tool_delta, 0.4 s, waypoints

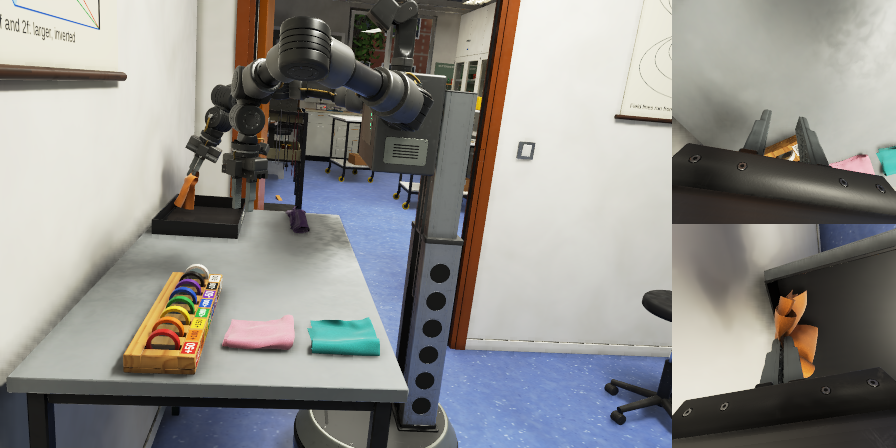R -469 328 1832, -42 91 -4, 90 42 8, 3. L -202 297 1283, 0 100 0, 80 0 -60, 33. Base. Camera 464, 2 25 97, 100 -9 0

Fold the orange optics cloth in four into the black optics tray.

R500497502501500501498 L500500500
